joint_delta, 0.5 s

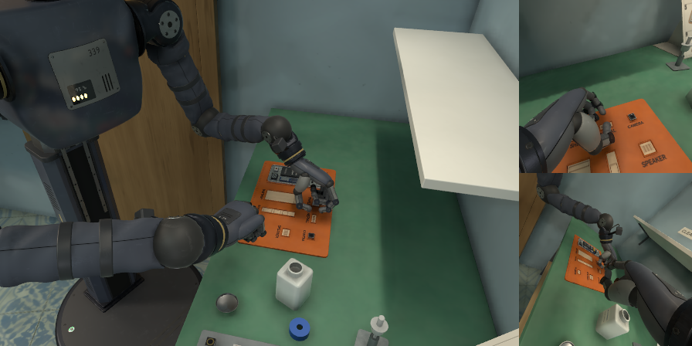R joints 77 33 -93 87 -49 40 109, 519 14 118, 5 35 -94, -12 93 34, 0, tips 33 78 95, 29 109 122, 6 40 64, -10 38 59, -22 38 54. L joints 3 19 -3 112 14 -65 49, 543 250 26, 27 -39 -88, -87 -48 -5, 6, tips 18 -32 106, 18 -63 108, 6 -43 74, -10 -40 65, -22 -39 59. Torso joints 714. Camera 848 -370 670, -48 63 -61, 79 62 1

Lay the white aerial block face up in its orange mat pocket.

Rt500500500i500500500m500500500r500500500l500500500 L364625646513703580412501t500500500i500500500m500500500r500500500l500500499
